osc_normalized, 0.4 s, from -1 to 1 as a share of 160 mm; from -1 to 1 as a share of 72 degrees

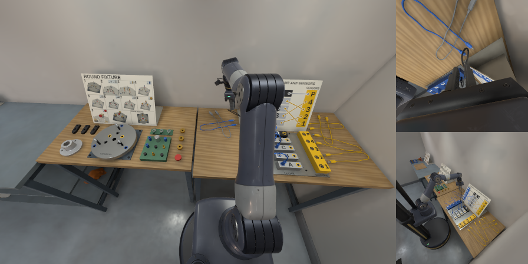R 629 -3 151, -8 -24 -97, 94 -33 0, 15. Base. Camera 18 158 662, 63 4 -78, 6 -100 0

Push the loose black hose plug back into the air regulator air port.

[-0.006, -0.023, -0.200, -0.001, 0.002, -0.034, 0.72, 0.000, 0.000, 0.000]
